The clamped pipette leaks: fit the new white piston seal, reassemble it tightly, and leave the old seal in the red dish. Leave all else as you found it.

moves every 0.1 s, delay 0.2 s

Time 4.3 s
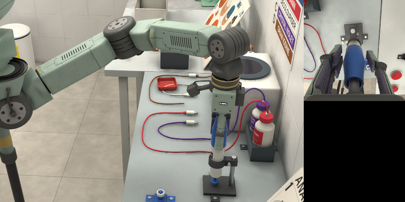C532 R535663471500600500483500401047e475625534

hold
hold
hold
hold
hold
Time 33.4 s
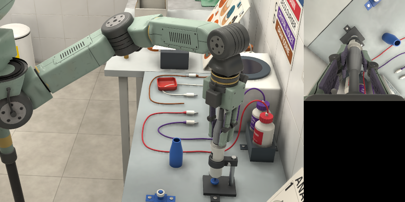C532 R535661471500600500423500563028e474622534

R500498500500443500500
R500497500500447500500
R500497500500465500500
hold
hold
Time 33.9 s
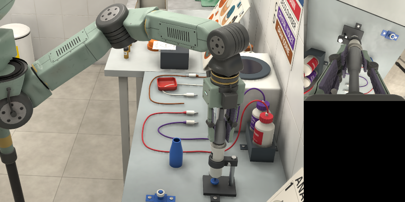C532 R535660471500600500408500461028e470615533

R500501500500500500500
hold
hold
R500490500
R500480500500502500500
R500471500500511500500
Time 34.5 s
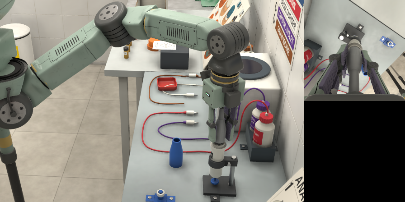C532 R535660471500600500410500457028e470615533

R499468500500524500500
R497466500500538500500
R494467501500548500500
R488470503501551500500
R481474504501553500500
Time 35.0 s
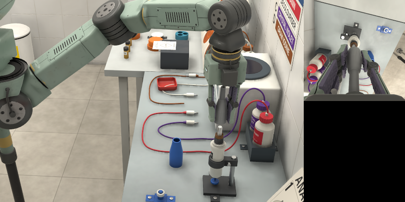C532 R534643472500600499400500504028e470611528

R473481505501554500500
R469488506500554500500e495504521
R467495507500553501500
R466501507500553501500
R467507506500553501500
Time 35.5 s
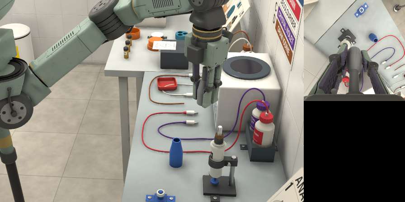C532 R521634474501600500445501584028e467611536

R468512506501554501500
R472518506501553501500
R476523505500553501500e500519520
R481528504500552501500e496514520
R483531503500553501500e494511518
